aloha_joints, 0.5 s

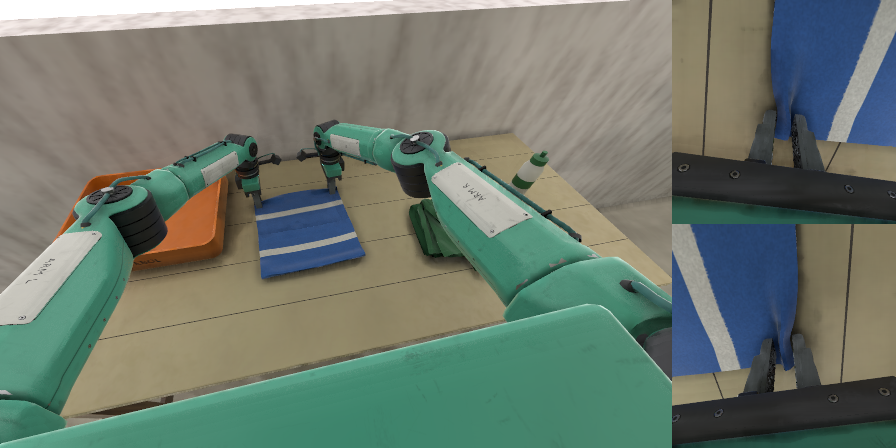R joints 79 3 -115 27 -70 73 -71, 780 -137 14, -7 -1 -100, 100 6 -7, 18. L joints 75 6 -95 33 89 -78 -58, 766 119 14, -8 0 -100, -100 -6 8, 17. Torso joints 674. Base. Head -12 52. Camera 130 -15 658, 60 -13 -79, -21 -98 0
[1.306, 0.102, -1.652, 0.580, 1.551, -1.353, -1.020, 0.16, 1.385, 0.053, -2.012, 0.470, -1.225, 1.266, -1.245, 0.16, 0.674, 0.000, 0.000, 0.000, -0.209, 0.906]

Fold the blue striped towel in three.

[1.301, 0.112, -1.654, 0.603, 1.546, -1.349, -1.007, 0.08, 1.391, 0.073, -2.018, 0.518, -1.232, 1.249, -1.218, 0.08, 0.674, 0.000, 0.000, 0.000, -0.210, 0.906]
